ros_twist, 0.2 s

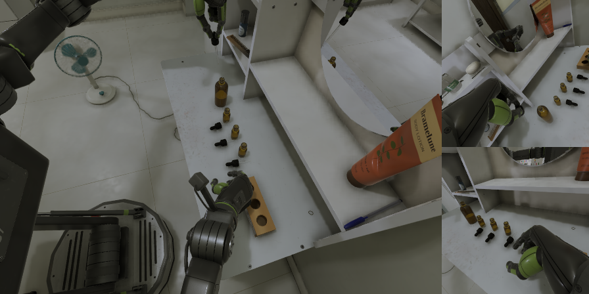R 499 55 55, -19 64 -74, 96 29 0, 17, tips 15 24 124, 15 69 125, 6 43 74, -10 40 66, -22 39 60. L 531 412 238, 11 -15 -98, -92 35 -16, 0, tips 15 -38 124, 17 -56 125, 7 -44 65, -10 -42 58, -22 -41 52. Base. Camera 428 -161 594, 13 50 -86, 98 -19 4

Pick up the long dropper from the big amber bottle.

right_twist: {linear: {x: 0.000, y: 0.000, z: 0.000}, angular: {x: 0.00, y: 0.00, z: 0.00}}
right_gripper: {position: 0.017}
right_thumb: {thumb_x: 0.000, thumb_y: 0.000, thumb_z: 0.000}
right_index: {index_x: 0.000, index_y: 0.000, index_z: 0.000}
right_middle: {middle_x: 0.000, middle_y: 0.000, middle_z: 0.000}
right_ring: {ring_x: 0.000, ring_y: 0.000, ring_z: 0.000}
right_little: {little_x: 0.000, little_y: 0.000, little_z: 0.000}
left_twist: {linear: {x: 0.035, y: -0.055, z: 0.066}, angular: {x: -0.47, y: 0.35, z: 0.51}}
left_gripper: {position: 0.000}
left_thumb: {thumb_x: 0.000, thumb_y: 0.000, thumb_z: 0.000}
left_index: {index_x: 0.000, index_y: 0.000, index_z: 0.000}
left_middle: {middle_x: 0.000, middle_y: 0.000, middle_z: 0.000}
left_ring: {ring_x: 0.000, ring_y: 0.000, ring_z: 0.000}
left_little: {little_x: 0.000, little_y: 0.000, little_z: 0.000}
cmd_vel: {linear: {x: 0.000, y: 0.000}, angular: {z: 0.00}}
